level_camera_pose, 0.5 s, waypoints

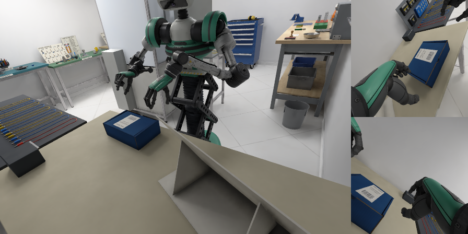R -337 352 931, -31 71 -63, -32 -70 -64, 30, tips 15 16 124, 15 77 125, 7 43 74, -10 40 66, -22 39 59. L -118 360 743, -8 100 -4, 93 9 35, 67, tips 15 -6 124, 21 -88 125, 4 -88 125, -12 -89 122, -26 -87 110. Base. Camera 1333, -6 51 86, 99 11 0
R416588483469571437468430436030t500500500i500500500m500500500r500500500l500500500 L471590436492600496593509535067t500500500i500500500m500500500r500500500l500500500 B500500500

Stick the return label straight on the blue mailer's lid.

R416588483469571438468430436030r500500499l501500500 L483587430485599493589517542067i500499500l499496499
